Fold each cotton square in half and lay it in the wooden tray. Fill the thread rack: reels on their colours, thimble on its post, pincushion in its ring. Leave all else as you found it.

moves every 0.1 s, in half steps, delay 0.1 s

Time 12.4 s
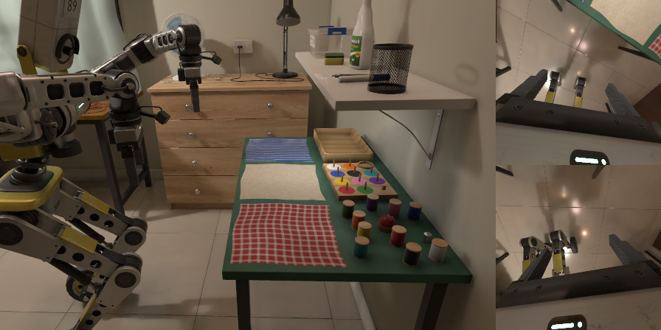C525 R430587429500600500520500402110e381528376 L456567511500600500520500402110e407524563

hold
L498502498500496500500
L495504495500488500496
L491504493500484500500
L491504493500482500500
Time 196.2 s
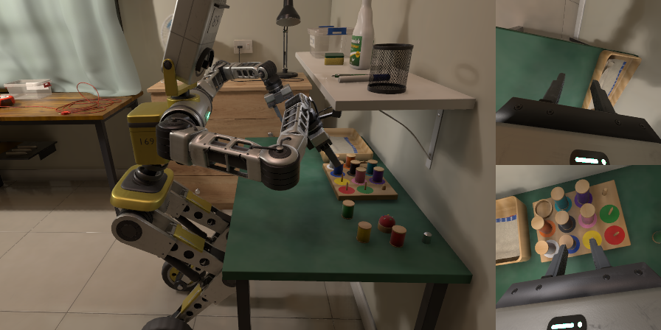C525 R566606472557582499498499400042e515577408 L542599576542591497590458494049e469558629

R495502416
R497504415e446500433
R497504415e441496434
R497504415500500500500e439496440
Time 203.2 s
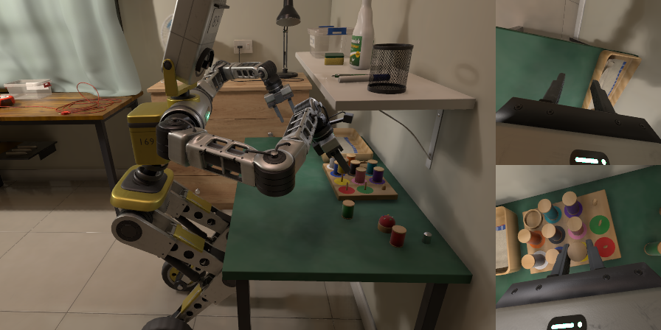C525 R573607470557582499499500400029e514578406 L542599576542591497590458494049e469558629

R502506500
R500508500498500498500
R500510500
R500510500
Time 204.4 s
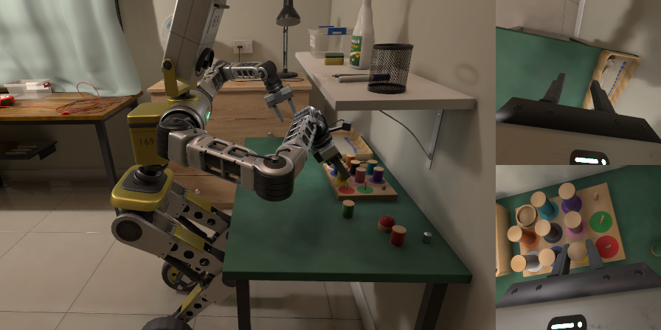C525 R573614470558582499499500400029e513581406 L542599576542591497590458494049e469558629

R500508500
R500508500
R500508500
hold
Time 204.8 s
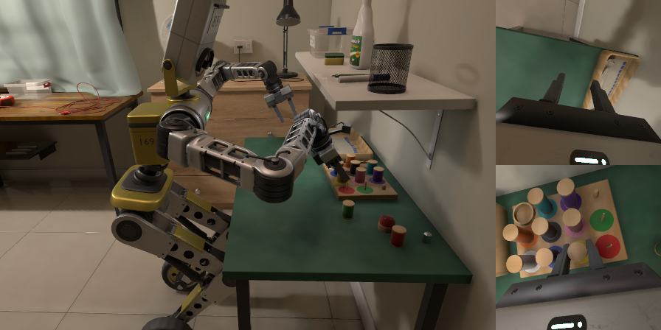C525 R573615470558582499498500400029e513582406 L542599576542591497590458494049e469558629

hold
R500502500502502502510
hold
hold
R500498500
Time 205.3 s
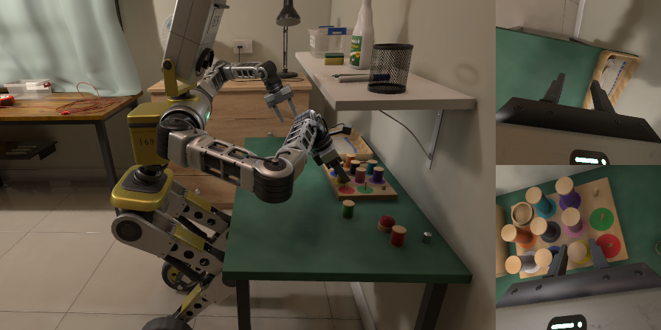C525 R573616470557582499498500400039e513582406 L542599576542591497590458494049e469558629

hold
R498494500
R492484499
R486474500
R482468501
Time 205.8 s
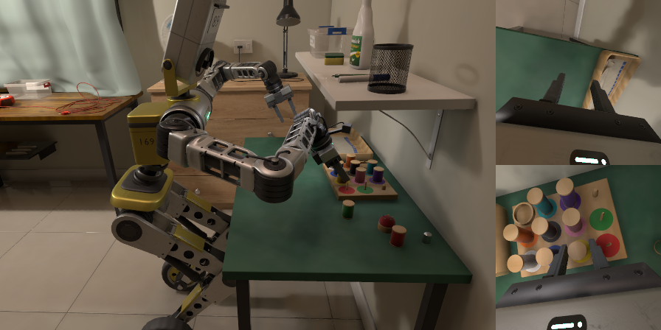C525 R572613470557582499498500400039e513580405 L542599576542591497590458494049e469558629

R482466501
R484472500
R488480500
R494488501
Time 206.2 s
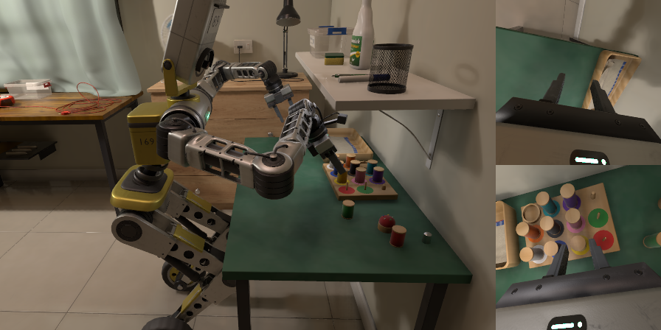C525 R568607470557582499498500400039e513578405 L542599576542591497590458494049e469558629

R498496500
hold
hold
R498502490
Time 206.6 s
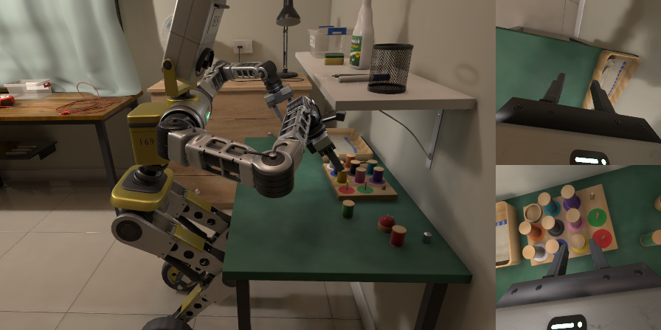C525 R568606470557582499498500400039e513578405 L542599576542591497590458494049e469558629

R496502475500498500500
R493502452e471494463
R492502434500502500503
R490504422
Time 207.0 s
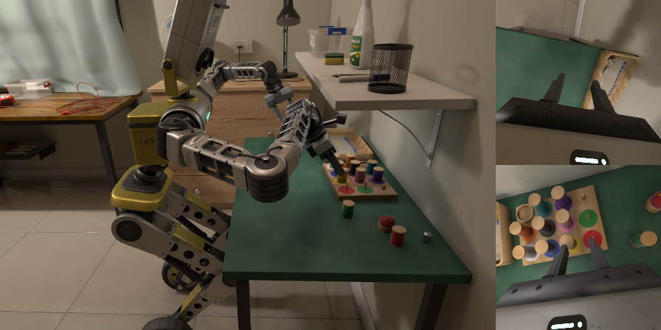C525 R566606461557582499498500400040e507577397 L542599576542591497590458494049e469558629

R489508417500502500500
R489510415
R491510416500502500500
R492514420
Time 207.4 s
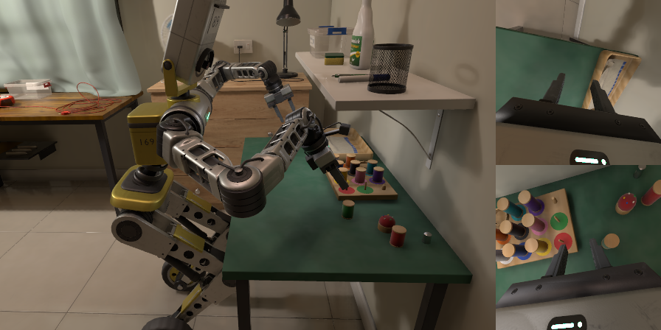C525 R564608442557582498496500400042e493578385 L542599576542591497590458494049e469558629

R495518430500502500500
R502522450
R507530471
R510534485e492504497
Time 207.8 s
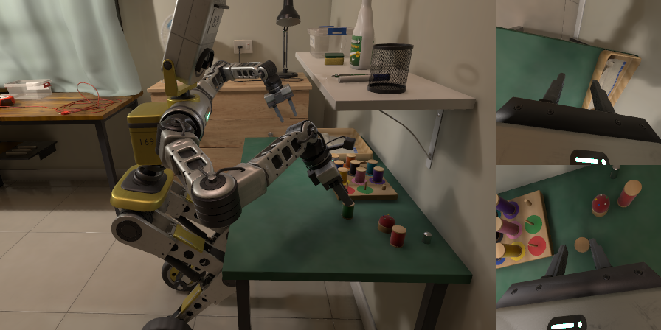C525 R564614431557582498496501400042e484579380 L542599576542591497590458494049e469558629

R511534494e502502502
R510528500
R508524501
R506516501
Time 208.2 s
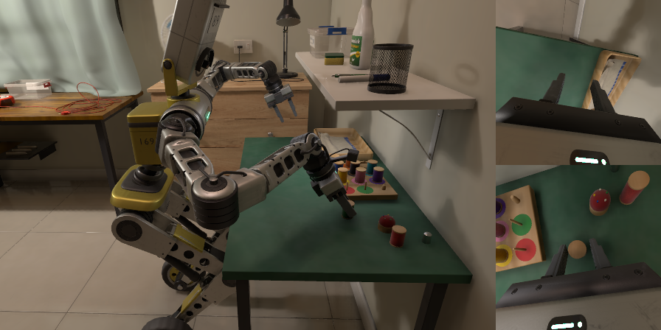C525 R566620430557582498496500400042e484580380 L542599576542591497590458494049e469557629

R504510501
hold
hold
hold
R500500500500502500460
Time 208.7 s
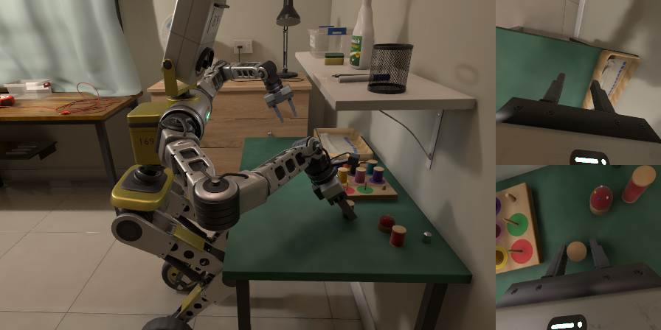C525 R566621430557582498496500400042e484580380 L542599576542591497590458494049e469557629

R500500500500502500460
R500500500500500500466
hold
hold
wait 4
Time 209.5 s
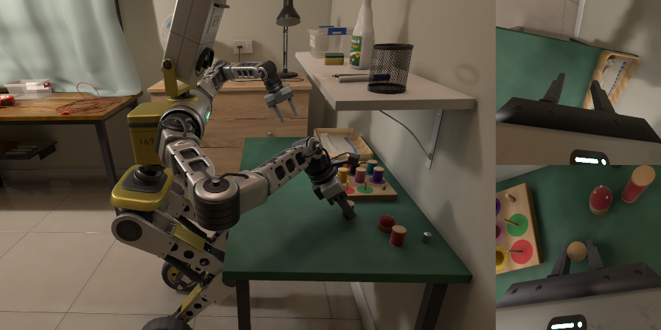C525 R566621430557582497495500400029e484580380 L542599576542591497590458494049e469557629

hold
R500494500
R500488500
R500478500498500500500
R500468502
R503462505
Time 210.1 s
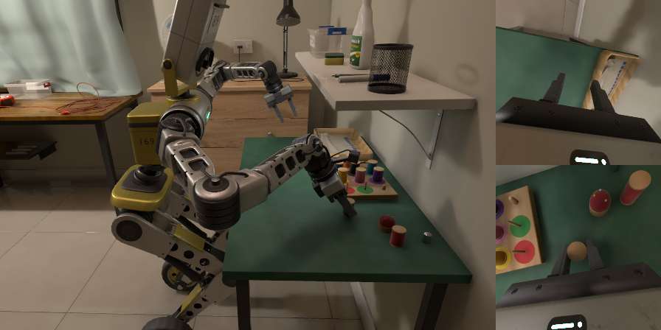C525 R566617430557582497495500400029e485579381 L542599576542591497590458494049e469557629

R507460509
R515464519500498500500
R524470530
R532480541500498500500
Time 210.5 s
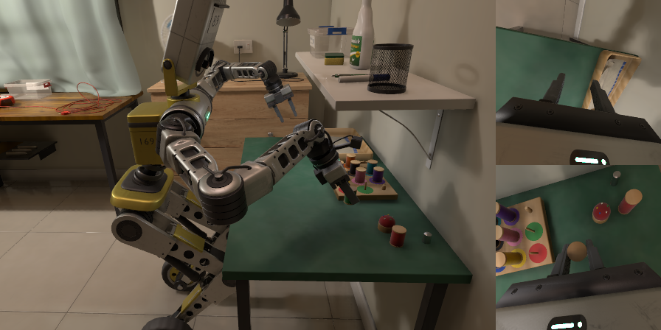C525 R570609434557582497496500400029e490578384 L542599576542591497590458494049e469557629

R539488549500498500500
R542496553500498500500
R544500553500498500500e550496542
R541500551
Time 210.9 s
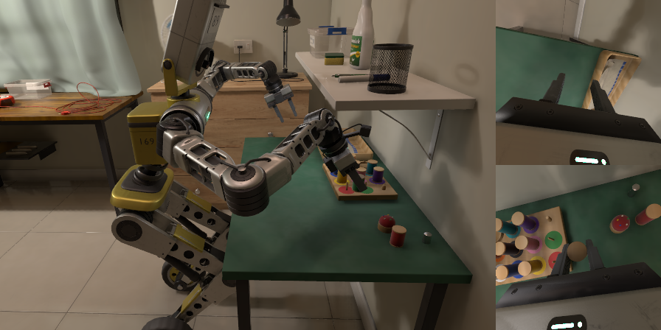C525 R577607444557582498497500400029e502578393 L542599576542591497590458494049e469558629

R535500548
R528502543
R521502536
R512500524
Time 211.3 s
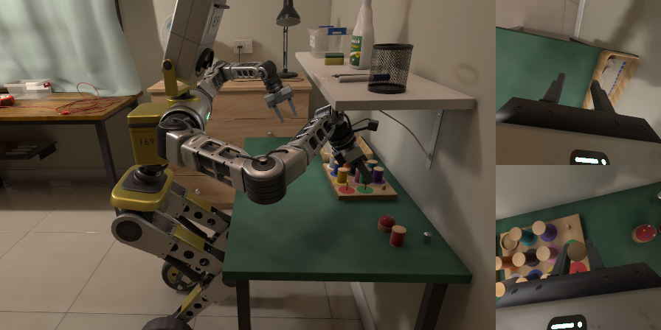C525 R585607454557582498498499400029e510578401 L542599576542591497590458494049e469558629

R506500513
R503500507500498500500
hold
hold
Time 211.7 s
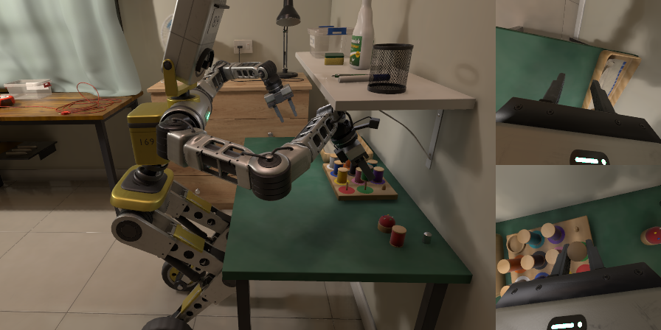C525 R586607457557582499498499400029e511578402 L542599576542591497590458494049e469558629

hold
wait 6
R500504498
R502508498502500498500
R502510500
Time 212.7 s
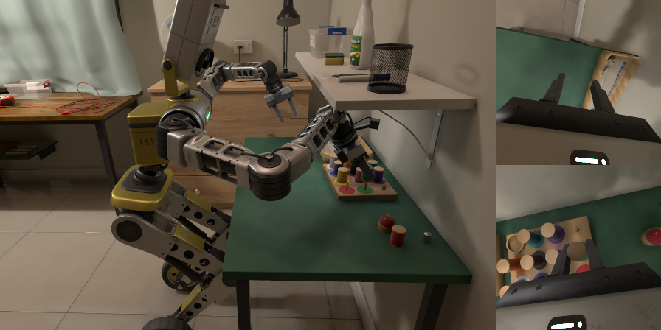C525 R586609457557582499498500400029e511578402 L542599576542591497590458494049e469558629

R500510500
R500510500
R500510500
R500510502
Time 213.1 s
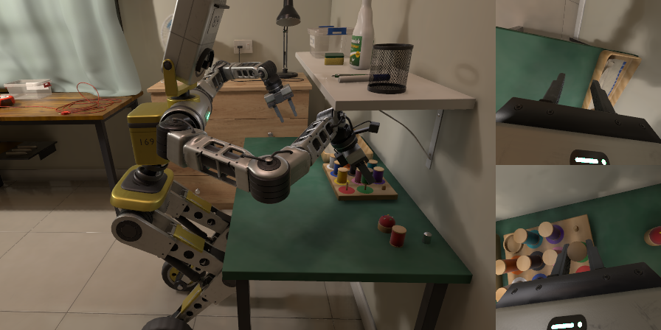C525 R586611457558582499498500400029e510579402 L542599576542591497590458494049e469558629

R500512502
R500512500
R500510500
R500510500
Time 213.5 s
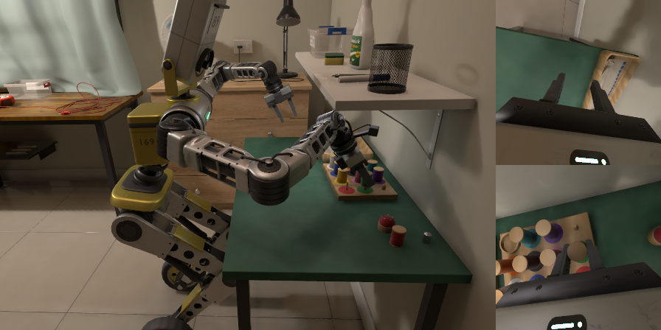C525 R586613457558582500498501400029e510580402 L542599576542591497590458494049e469558629

R500510500
R500510500
R500510500
R500510500
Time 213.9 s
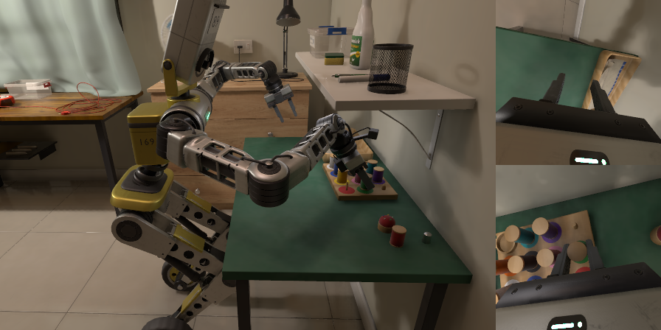C525 R586615457558582499498500400029e510582402 L542599576542591497590458494049e469558629

R500508500
hold
hold
R500502500500502502510
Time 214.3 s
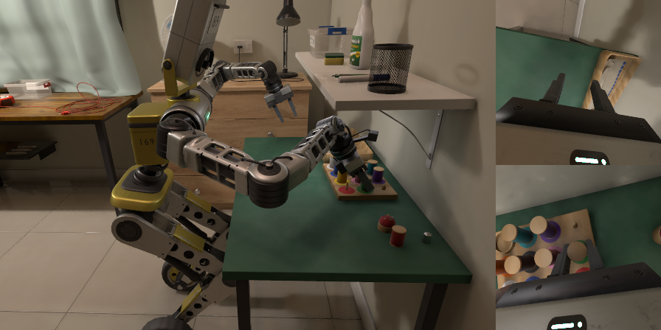C525 R586616457558582499498500400031e510582402 L542599576542591497590458494049e469558629

hold
hold
R500498500
R498496500
R496494499
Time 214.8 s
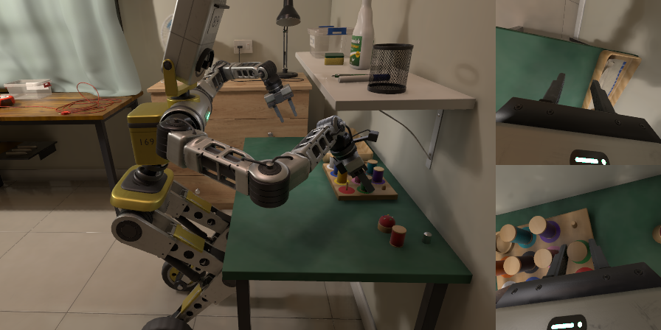C525 R586616457557582499498500400039e510582402 L542599576542591497590458494049e469558629

R492484499
R486472500
R482466501
R482466501
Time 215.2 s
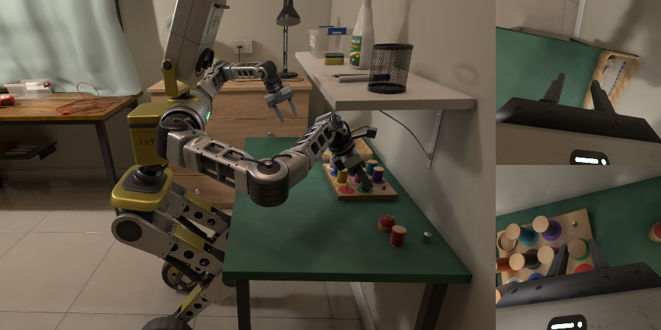C525 R583611457557582499498500400039e510580401 L542599576542591497590458494049e469558629

R486470500
R488478498
R494488499
hold
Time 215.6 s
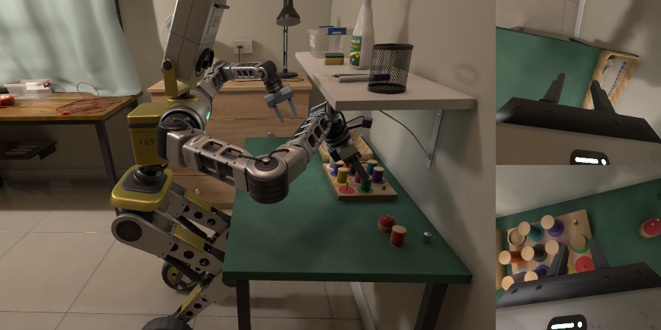C525 R581606457557582499498500400039e509578400 L542599576542591497590458494049e469558629

hold
hold
R500502490498498500500e493492491
R498502475
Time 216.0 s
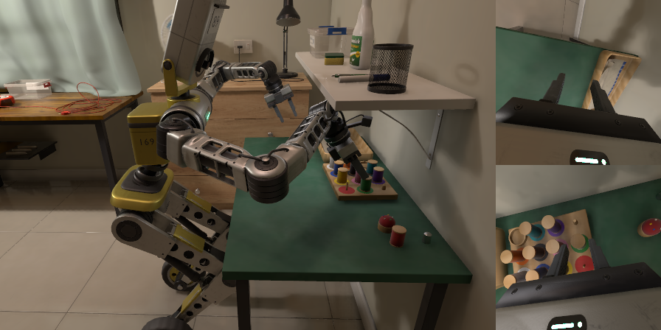C525 R581606455557582499498499400039e509577400 L542599576542591497590458494049e469558629

R495502455500496500500
R494504436500496500500
R494504424500496500500
R494504420500496500500
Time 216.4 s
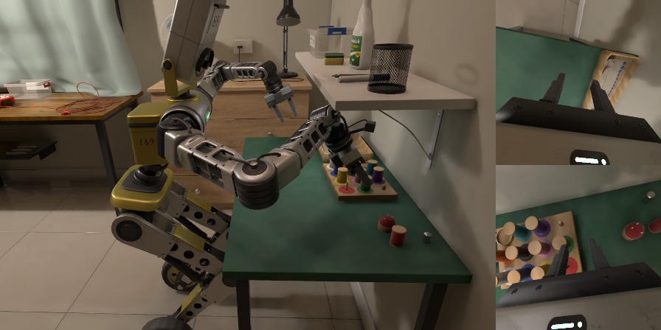C525 R579607441557582500501500400039e501578391 L542599576542591497590458494049e469558629

R498504419500496500500
R503506417500496500500
R507506418500496500500
R509508416500496500500
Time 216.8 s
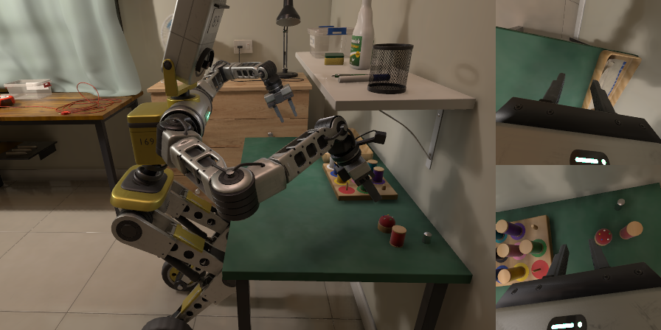C525 R580608425557582502504500400039e490578384 L542599576542591497590458494049e469558629

R511506417500496500500
R511506419500496500500e470494483
R509510427500496500500e479494489
R510512435500496500500e483496491
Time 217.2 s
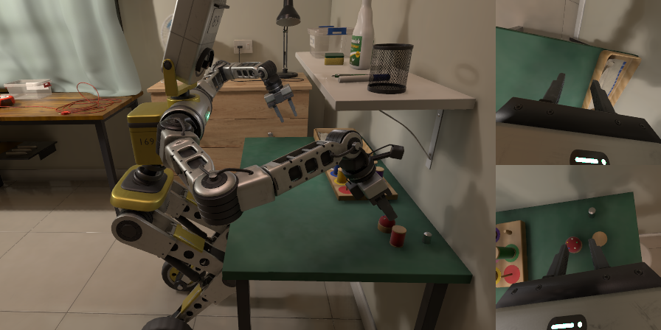C525 R582609408557582504508500400039e484577380 L542599576542591497590458494049e469557629

R511522455
R514528474
R513532492
R512532500
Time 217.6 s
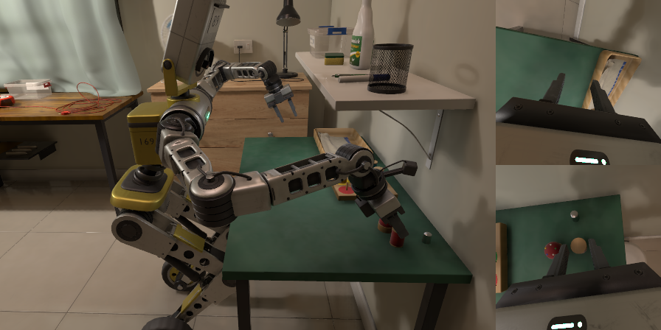C525 R585616401557582505509500400039e484578380 L542599576542591497590458494049e469558629

R510528502
R508522501
R506516501
R504510501
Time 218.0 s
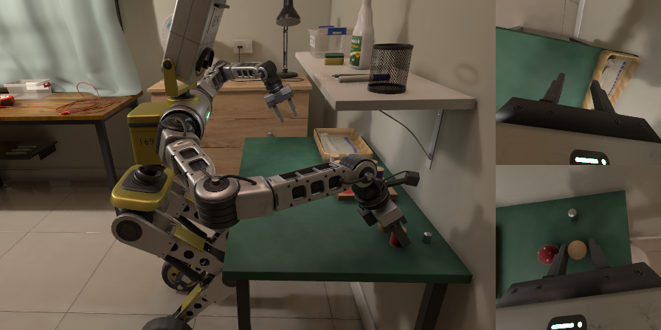C525 R586620401557582505509500400039e485580381 L542599576542591497590458494049e469558629

R500504500
hold
hold
hold
R500500500500500500461
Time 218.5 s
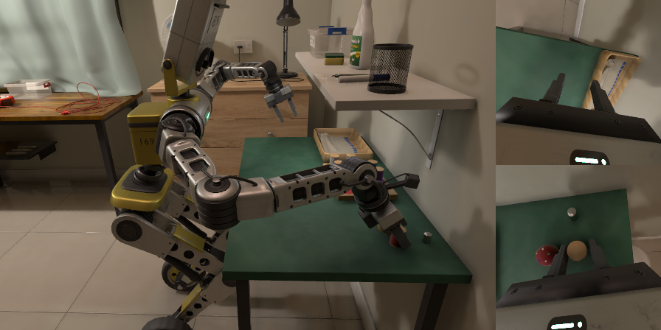C525 R586621401557582505509500400039e485580381 L542599576542591497590458494049e469558629

hold
hold
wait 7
R500494500
R500486500
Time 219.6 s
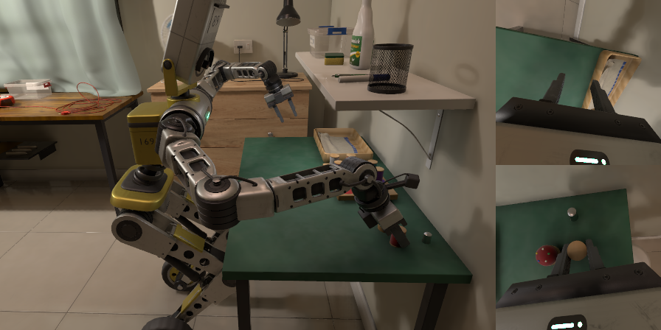C525 R586621401557582505509500400029e485580381 L542599576542591497590458494049e469558629

R500476500
R500468500
R499462506
R496460516
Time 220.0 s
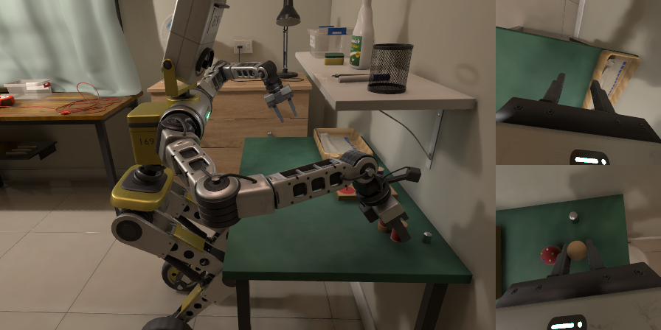C525 R586614402557582505509500400029e486578381 L542599576542591497590458494049e469558629

R489466529500502500500
R485476544
R483486558500504500500
R482492564500504500500
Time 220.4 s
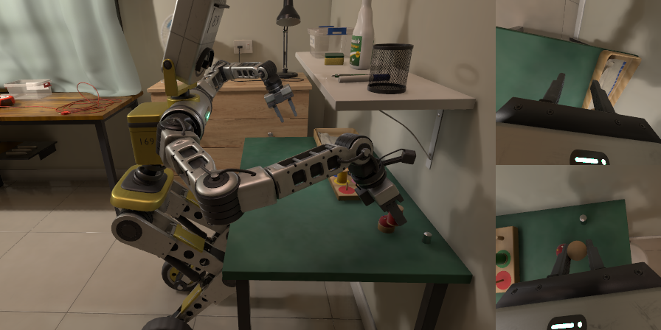C525 R584608409557582504507500400029e487577381 L542599576542591497590458494049e469558629

R481496568500504500500
R481500570
R481500570500502500500e519498511
R481500570500504500500e522498514
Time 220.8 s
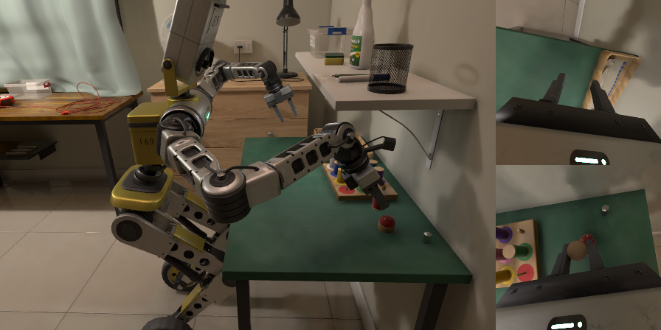C525 R580608424557582502505499400029e490577384 L542599576542591497590458494049e469557629

R481498568e527498518
R481500568502502502500e529502521
R484498566502504500500e531502523
R484500564500504500500e532500525
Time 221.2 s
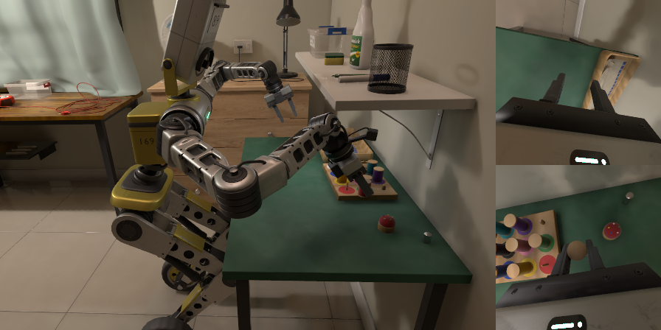C525 R576607439557582501502500400029e497578388 L542599576542591497590458494049e469557629

R486500561
R490500553500502500500
R493500545
R494502538500502500500
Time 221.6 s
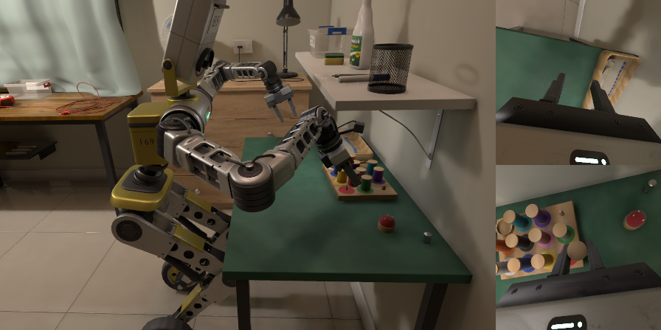C525 R573607453557582500500500400029e503578394 L542599576542591497590458494049e469558629

R496502526
R498500516
R499500508
hold
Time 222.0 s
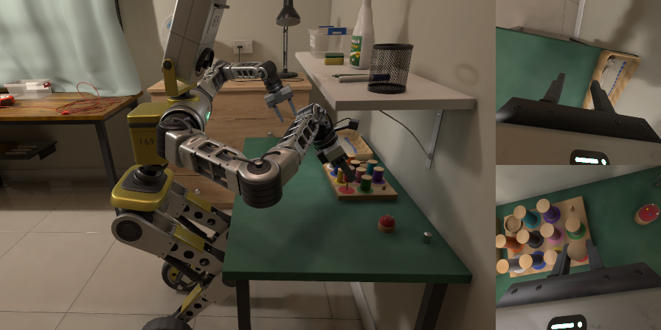C525 R573607457557582499499500400029e506578396 L542599576542591497590458494049e469558629

R500500500
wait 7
R500502500500502500500
R500504500
R500508500500502500500
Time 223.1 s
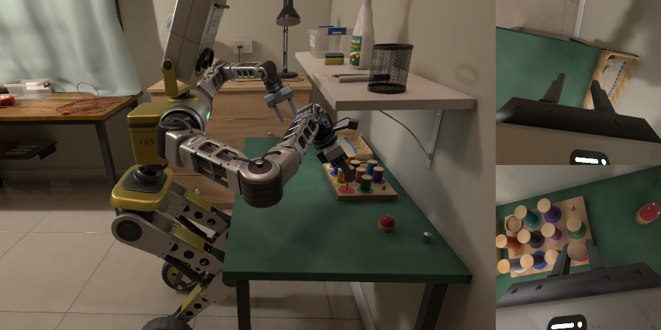C525 R573608457557582499498500400029e506578396 L542599576542591497590458494049e469558629

R500510500
R500510502
R500510500
R500512500
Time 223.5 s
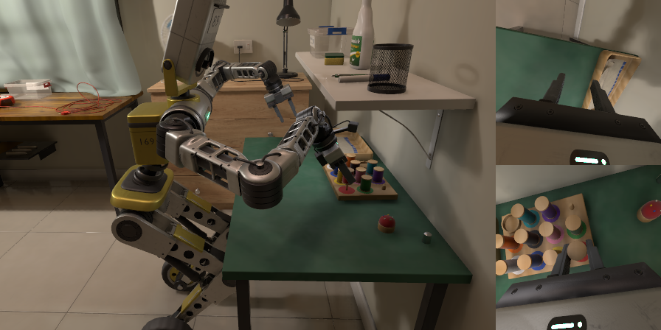C525 R573610457557582498498500400029e506579396 L542599576542591497590458494049e469558629

R500512500
R500510500
R500510500
R500510500
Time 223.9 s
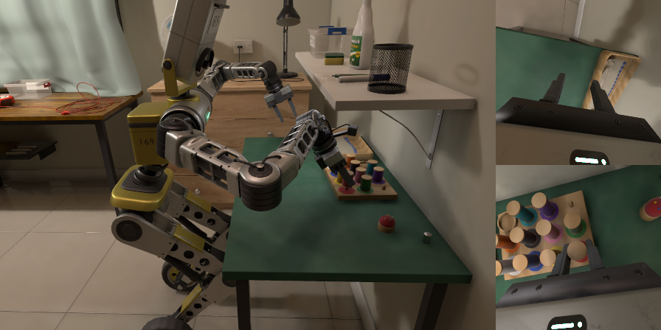C525 R573613457557582498498500400029e505580396 L542599576542591497590458494049e469558629

R500510500
R500510500
R500510500
R500510500
